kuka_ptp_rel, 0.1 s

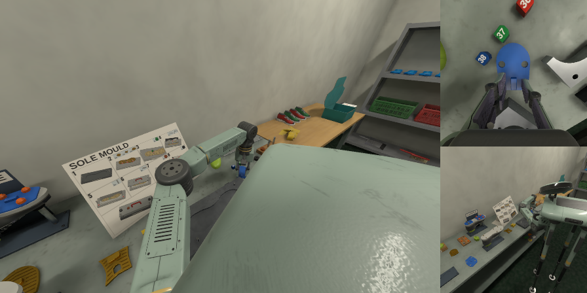R joints 43 92 87 65 90 93 143, 387 -623 825, 0 0 -100, -95 -33 0, 30. Torso joints 618. Base. Head -60 34. Camera 201 -77 1367, 42 -72 -56, -86 -51 0

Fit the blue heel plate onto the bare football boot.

GRIP(0.2)
